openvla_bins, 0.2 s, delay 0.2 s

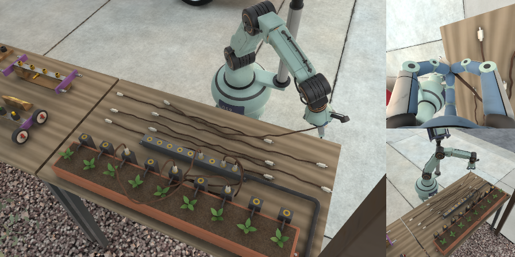R 474 -6 1167, 40 47 79, -84 54 10, 6, tips 0 -11 130, 9 5 133, -11 5 132. Base. Camera 1908, -3 -64 -77

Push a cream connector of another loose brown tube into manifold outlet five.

105 109 102 113 94 110 0 128 128 128 128 128 128 128 128 128 128 128 128
